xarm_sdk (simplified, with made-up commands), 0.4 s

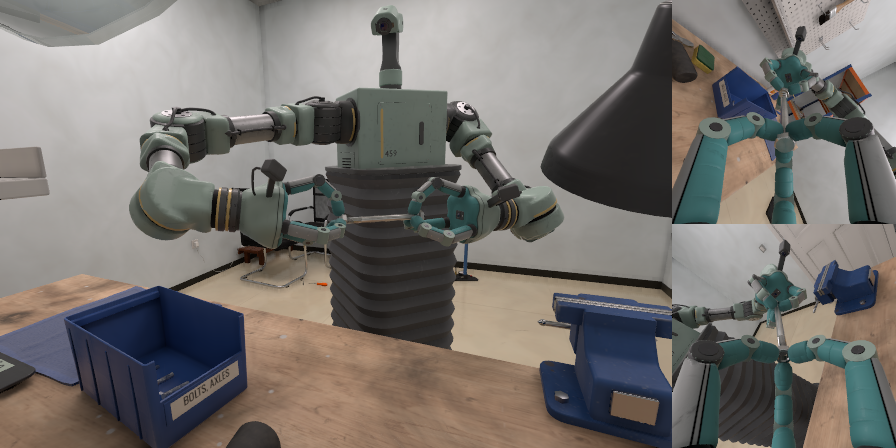R 467 -324 257, 8 98 -17, 25 -19 -95, 11, tips 0 -14 132, 12 6 132, -12 6 132. L 477 -217 254, -9 -100 3, 0 3 100, 4, tips 0 11 132, 9 -5 132, -8 -5 132. Camera 933 -500 354, -92 33 -20, 34 94 -3
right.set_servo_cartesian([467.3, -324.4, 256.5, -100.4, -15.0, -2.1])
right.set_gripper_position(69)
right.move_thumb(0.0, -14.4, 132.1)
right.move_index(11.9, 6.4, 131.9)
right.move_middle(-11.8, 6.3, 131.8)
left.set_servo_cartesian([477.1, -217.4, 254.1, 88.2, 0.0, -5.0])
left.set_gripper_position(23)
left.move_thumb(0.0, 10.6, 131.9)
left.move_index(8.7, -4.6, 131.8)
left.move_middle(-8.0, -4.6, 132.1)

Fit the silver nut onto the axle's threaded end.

right.set_servo_cartesian([468.2, -321.0, 257.1, -92.5, -15.5, -4.7])
right.set_gripper_position(0)
right.move_thumb(0.0, -7.2, 127.7)
right.move_index(2.9, -0.2, 124.9)
right.move_middle(-2.7, 0.5, 124.8)
left.set_servo_cartesian([477.3, -217.4, 254.5, 88.0, 0.0, -5.0])
left.set_gripper_position(35)
left.move_thumb(0.0, -5.5, 117.9)
left.move_index(-11.5, 7.5, 112.0)
left.move_middle(11.1, 9.3, 113.1)
